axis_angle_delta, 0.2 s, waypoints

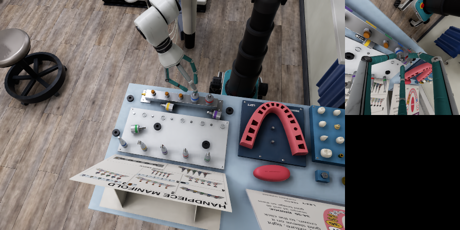R 410 -242 101, 10 45 -89, -23 88 42, 40, tips 0 -26 200, 23 13 199, -23 13 199. Base. Camera 905 -146 868, -42 -17 -89, -22 97 -8

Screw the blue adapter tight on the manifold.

position: 0.2 0.4 -0.1; rotation: -0.29 -0.35 0.89 30.7; gripper: 3.9; index: 0.0 0.0 0.0; middle: 0.0 0.0 0.0
base: 0.0 0.0 0.0
